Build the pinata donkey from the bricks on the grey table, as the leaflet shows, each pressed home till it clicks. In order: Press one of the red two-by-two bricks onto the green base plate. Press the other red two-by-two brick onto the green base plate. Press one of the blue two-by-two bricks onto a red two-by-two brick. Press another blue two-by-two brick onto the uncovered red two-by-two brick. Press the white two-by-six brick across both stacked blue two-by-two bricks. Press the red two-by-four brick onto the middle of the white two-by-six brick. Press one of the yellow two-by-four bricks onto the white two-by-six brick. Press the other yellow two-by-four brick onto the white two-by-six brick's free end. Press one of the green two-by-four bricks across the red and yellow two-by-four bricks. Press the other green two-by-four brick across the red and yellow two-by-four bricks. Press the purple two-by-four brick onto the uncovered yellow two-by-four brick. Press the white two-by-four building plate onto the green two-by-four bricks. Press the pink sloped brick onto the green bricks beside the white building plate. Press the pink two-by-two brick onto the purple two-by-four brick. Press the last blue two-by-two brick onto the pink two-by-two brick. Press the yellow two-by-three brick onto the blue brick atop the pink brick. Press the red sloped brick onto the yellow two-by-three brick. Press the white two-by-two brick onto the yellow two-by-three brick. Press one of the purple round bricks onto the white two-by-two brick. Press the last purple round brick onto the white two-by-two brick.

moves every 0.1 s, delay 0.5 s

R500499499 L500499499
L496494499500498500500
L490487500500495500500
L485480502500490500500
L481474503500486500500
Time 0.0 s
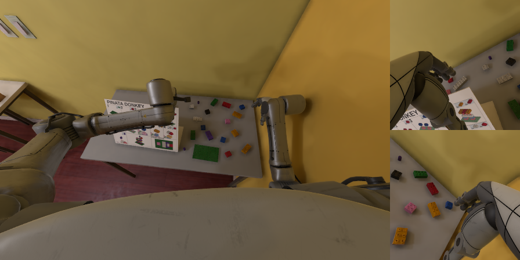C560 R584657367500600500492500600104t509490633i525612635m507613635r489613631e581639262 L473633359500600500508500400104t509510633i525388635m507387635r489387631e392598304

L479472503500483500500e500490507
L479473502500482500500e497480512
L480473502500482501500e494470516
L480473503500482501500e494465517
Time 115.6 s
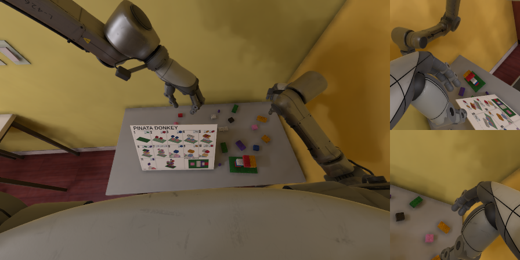C560 R586627360500600500527500596074t511506634i526595635m507596635r489543571e621616267 L489589324500600500403500524042t514478634i526420635m507420635r489457571e406481307

R499518499e499521502 L499519499e500521501
R499518499e500520502 L499518499e500521500
R499520499e500521502 L499520499e500522501
R499521499e499522501 L499521498e500523501
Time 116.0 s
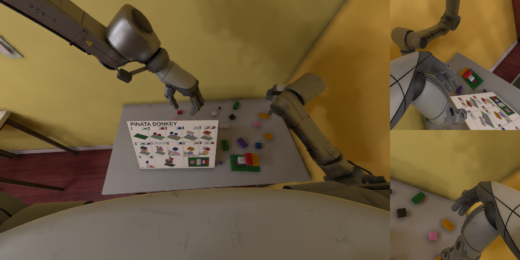C560 R586629360500600500527500596074t511506634i526595635m507596635r489543571e620616267 L489591324500600500403500524042t514478634i526420635m507420635r489457571e406482308

R499519499e499521502 L499520498e500522501
R499519498e500521501 L499520499e501522501
R499519498e500521502 L499520499e501521500
R499520499e500521502 L499520499e501522500
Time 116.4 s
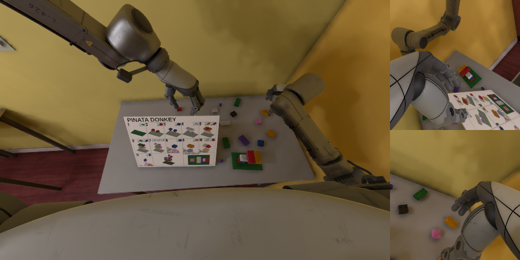C560 R586629360500600500527500596074t511506634i526595635m507596635r489543571e620616267 L489591324500600500403500524042t514478634i526420635m507420635r489457571e406482308

R499520499e499521502 L499520499e500522501
R499520499e499521501 L498521499e500523502
R500520499e499521501 L498521498e500522501
R499519499e500521502 L499520498e500521500
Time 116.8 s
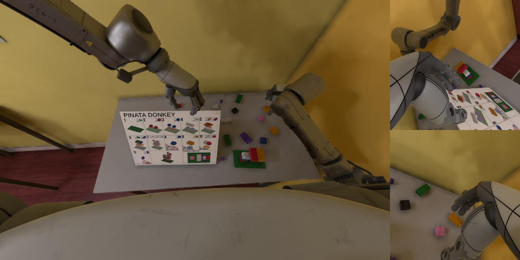C560 R586629360500600500527500596074t511506634i526595635m507596635r489543571e620616267 L490591324500600500403500524042t514478634i526420635m507420635r489457571e406482308

R499519499e500521502 L500519499e501522500
R499520499e499521502 L499520499e500522501
R500520499e499521501 L499521499e500522501
R499520499e499521501 L499521499e500522501
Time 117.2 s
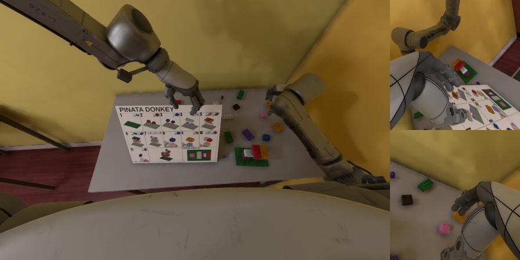C560 R586629360500600500527500596074t511506634i526595635m507596635r489543571e620616267 L489591324500600500403500524042t514478634i526420635m507420635r489457571e406483308

R499518499e500520502 L499519499e500521500
R499514499e500519504 L499514499e500518498
R499509499e500515505 L499509499e501513497
R499504499 L499505498e501507499
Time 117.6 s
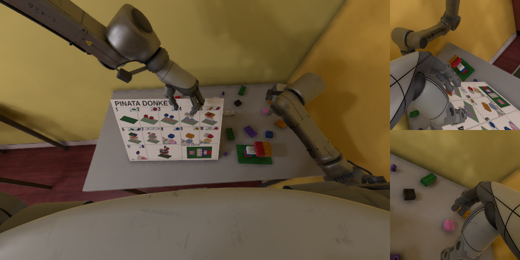C560 R586629360500600500527500596074t511506634i526595635m507596635r489543571e620616267 L489591324500600500403500524042t514478634i526420635m507420635r489457571e406482308

Le501503501
hold
L499500499
hold
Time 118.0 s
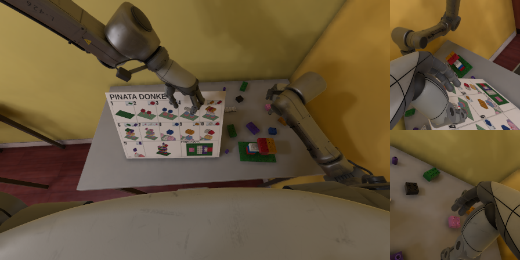C560 R586628360500600500527500596074t511506634i526595635m507596635r489543571e620616267 L489590324500600500403500524042t514478634i526420635m507420635r489457571e406482307

Ri500499500
R499497504500498500500t500502500m500499500
R498492512500495499500t500509500i499495500m499496500r500500499
R498487521500490498500t500502500i500499500m500498500r500500501
R498484528500486498500t500506500i499497500m500497500r500500499
R499483530500484498500t500497500i500502500m500501500r500500501
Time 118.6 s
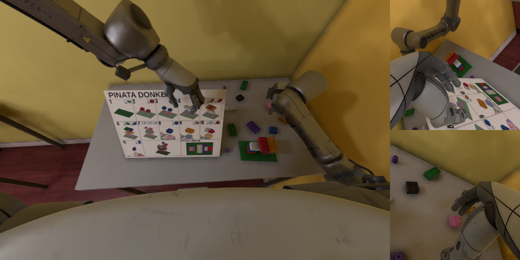C560 R586627360500600500527500596074t511506634i526595635m507596635r489543571e621617268 L489589324500600500403500524042t514478634i526420635m507420635r489457571e406482307

R500484529500483498500i500501500
R501485528501482497500m500501500
R502486527501482497500
R504488526501482498500
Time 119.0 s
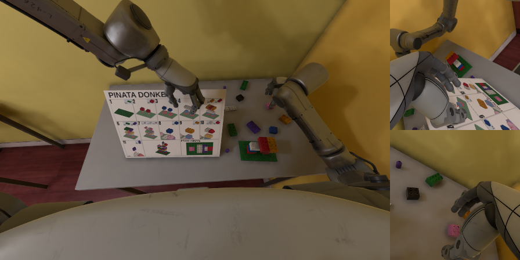C560 R586624367502600500516500599066t512511634i526592635m507593635r489543571e622614273 L489589324500600500403500524042t514478634i526420635m507420635r489457571e406482307

R506489525501482498500
R508491524502482497500
R511493523502482497500
R514497520502482498500
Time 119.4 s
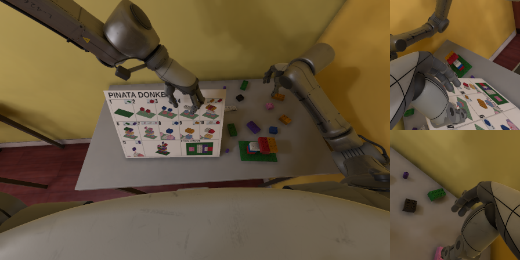C560 R586618379506600500491501600069t512509634i526593635m507594635r489543572e624605283 L489589324500600500403500524042t514478634i526420635m507420635r489457571e406482307

R518500517502482498500
R521504513503482498500
R523507508503482498500
R523511503502482498500
